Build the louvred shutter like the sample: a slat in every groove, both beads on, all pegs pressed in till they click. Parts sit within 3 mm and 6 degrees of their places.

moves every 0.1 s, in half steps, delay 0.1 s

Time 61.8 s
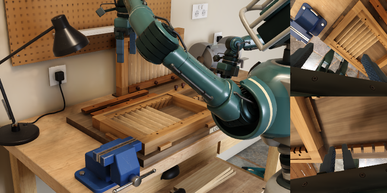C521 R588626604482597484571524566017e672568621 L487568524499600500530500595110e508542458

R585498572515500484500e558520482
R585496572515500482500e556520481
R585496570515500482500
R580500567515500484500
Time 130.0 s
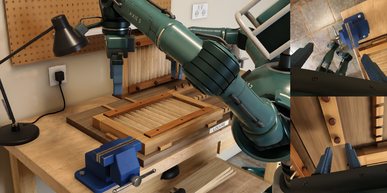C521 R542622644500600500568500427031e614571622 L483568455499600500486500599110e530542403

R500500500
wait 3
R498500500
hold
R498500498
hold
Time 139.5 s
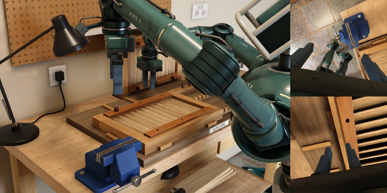C521 R509622606499600500568500427031e585566612 L483568455499600500486500599110e530542403

R569502579
R569502579e567512526
R569502579e563512521
R569504579e560512517
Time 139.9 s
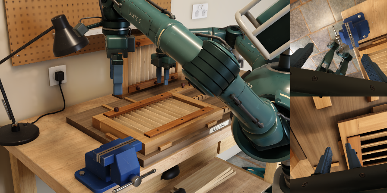C521 R525622624500600500568500427031e601569619 L483568455499600500486500599110e530542403

R569504581
R569502579
R569504579
R566508576
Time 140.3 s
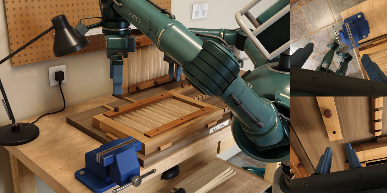C521 R541623642500600500568500427031e614573623 L483568455499600500486500599110e530542403

R544530552
R522552526
R508552510
R502538502
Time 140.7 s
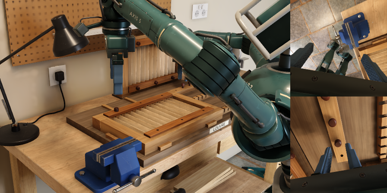C521 R551629653500600500568500427031e620577624 L483568455499600500486500599110e530542403

R500518500
hold
R498500498
hold
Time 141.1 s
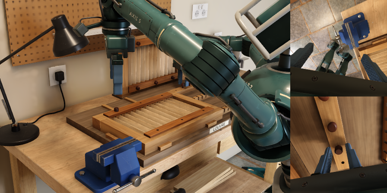C521 R551635654500600500568500427031e621579624 L483568455499600500486500599110e530542403

R500500500500500500469
hold
hold
hold
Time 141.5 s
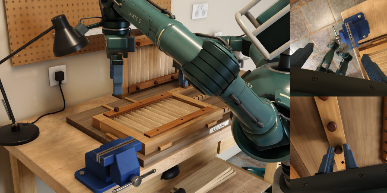C521 R551635654500600500568500427018e621579624 L483568455499600500486500599110e530542403

hold
hold
R500472500
R500442498e501478496
R497422493
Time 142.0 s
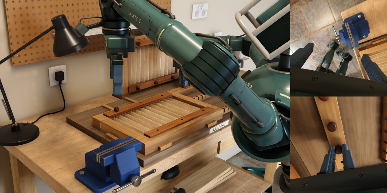C521 R551632654500600500568500427016e621578624 L483568455499600500486500599110e530542403

R493420481
R485446447
R477478413
R472494396
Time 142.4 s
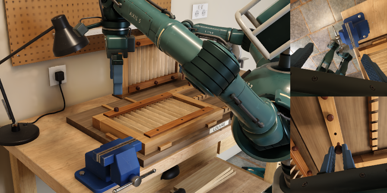C521 R550617648500600500568500427016e620573623 L483568455499600500486500599110e530542403

R472500394e490486496
R472500394e483480495
R472500394e477480494
R470502393
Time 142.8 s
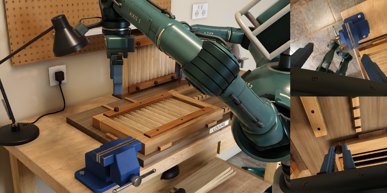C521 R543616625500600501568500427016e618571622 L483568455499600500486500599110e530542403

R470500395
R472500396
R472500394
R470500395e443466476
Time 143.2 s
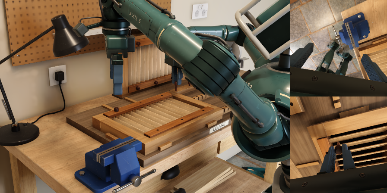C521 R536616601500600501568500427016e609566620 L483568455499600500486500599110e530542403

R470500395
R472498396
R472500396
R472500396
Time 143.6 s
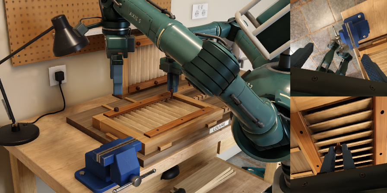C521 R530616578500600501568500427016e596559614 L483568455499600500486500599110e530542403

R470500395e432472449
R470500395e431474441
R469500397e434480438
R469500397
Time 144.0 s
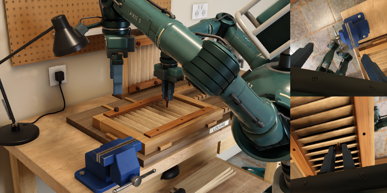C521 R523616554500600500568500427016e580554603 L483568455499600500486500599110e530542403

R471498398
R472500396
R471504401
R479520431500500500500
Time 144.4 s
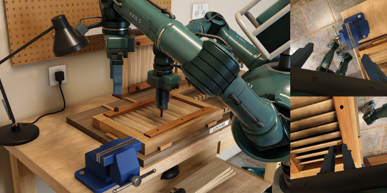C521 R517616531500600500568500427016e566552587 L483568455499600500486500599110e530542403

R490532464
R496524487
R498508498
hold
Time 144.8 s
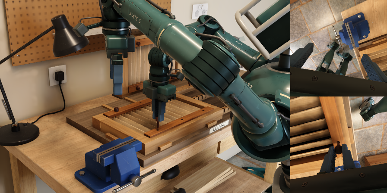C521 R514621521500600500568500427016e560554579 L483568455499600500486500599110e530542403

hold
R500508502
R500516500498500498500
R500522500e494506497
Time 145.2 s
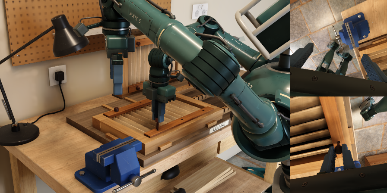C521 R514623521500600500568500427016e559554579 L483568455499600500486500599110e530542403

R500524500
R502522500
R502522500
R502516500500500498500
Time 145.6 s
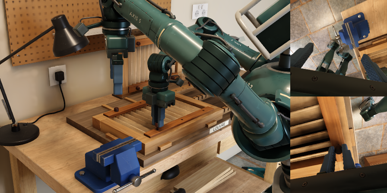C521 R513627521500600499568499427016e558555579 L483568455499600500486500599110e530542403

hold
hold
R500504500500500500510
R500498500500500500508
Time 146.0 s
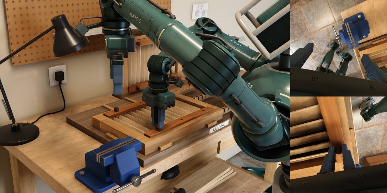C521 R513628521501600500568499427016e558556579 L483568455499600500486500599110e530542403

R500486500502500502500
R498474502
R495478505
R490488508
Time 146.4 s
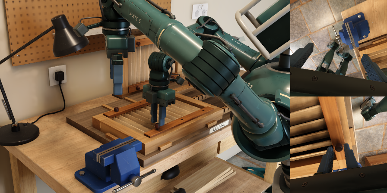C521 R513624521499600500568501427024e559555579 L483568454499600500486500599110e530542403

R488498512
R487506514
R492520509
R498530502
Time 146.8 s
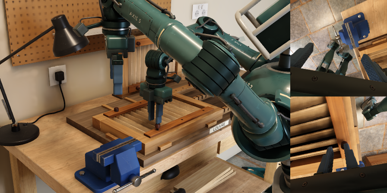C521 R511625524500600500568500427024e559555580 L483568455499600500486500599110e530542403

R500534500
R500538500
R500528500
hold
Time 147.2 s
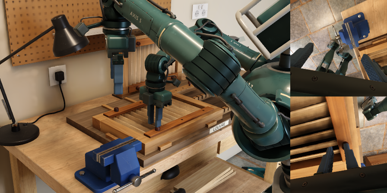C521 R511628524499600500568500427024e558557580 L484568455499600500487500599110e530542403

hold
R500498502502500500507
R503472509
R514458539500500502500
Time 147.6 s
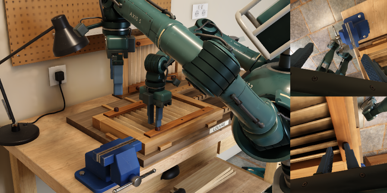C521 R511627524500600500568500427030e558557581 L483568454499600500486500599110e530542403

R528466574e550480560
R536484598e560490573
R537498602e564502576
R537502602e567508573
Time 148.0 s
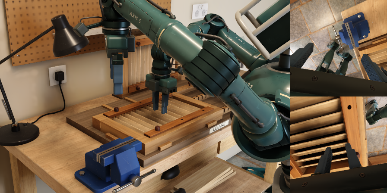C521 R517621541499600499568500427031e568554592 L483568455499600500487500599110e530542403

R537502602e570512565
R537502602e573516561
R537504602e572522555
R537502602e573524549
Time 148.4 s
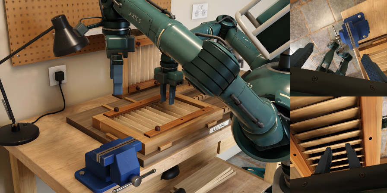C521 R525621564499600499568500427031e584557607 L483568455499600500486500599110e530542403

R535502602e574526543
R535502602e571528537
R535502602e570528530
R537502604e567526524
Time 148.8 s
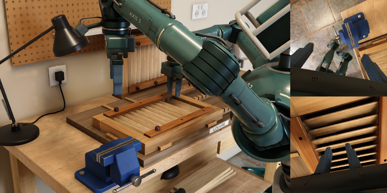C521 R533622586499600499568500427031e600563617 L483568455499600500486500599110e530542403

R537504604
R535504602
R535502602
R535502604
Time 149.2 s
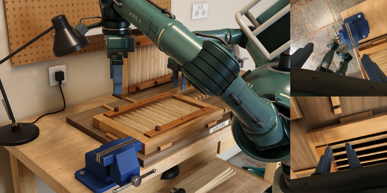C521 R541622609499600499568500427031e615569622 L483568455499600500486500599110e530542403

R535502604
R535502602e530516503
R535502602e526510501
R535502604502500500500
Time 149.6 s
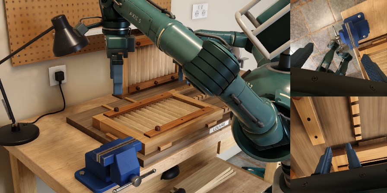C521 R550623632500600499568500427031e624575623 L483568455499600500486500599110e530542403

R537502604
R537504604
R534508597502500498500
R522530569
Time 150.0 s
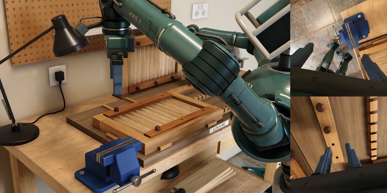C521 R558624655500600499568500426031e626577623 L483568455499600500486500599110e530542403

R512550539
R503550517
R499538504
R498520498
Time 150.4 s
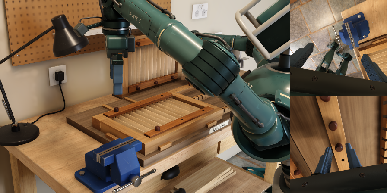C521 R561633663500600500568500427031e625580624 L483568455499600500486500599110e530542403

hold
R500500500
hold
R500500500500500500469
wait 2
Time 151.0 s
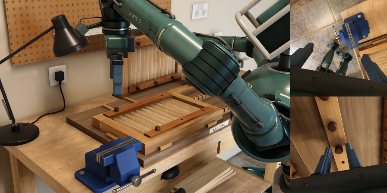C521 R561634663500600500568500427031e625580624 L483568455499600500486500599110e530542403

hold
hold
hold
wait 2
R500472500
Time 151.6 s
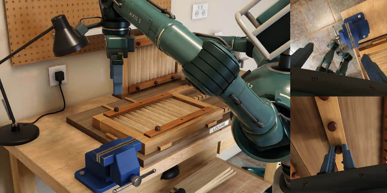C521 R561634663500600500568500427016e625580624 L483568455499600500486500599110e530542403

R498442500
R495422495
R488420486
R469446458
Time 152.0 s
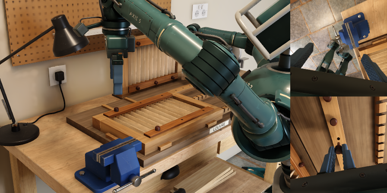C521 R560621662500600500568500427016e625578624 L483568455499600500486500599110e530542403

R445478430
R436494416
R434498413
R434500413e461478493
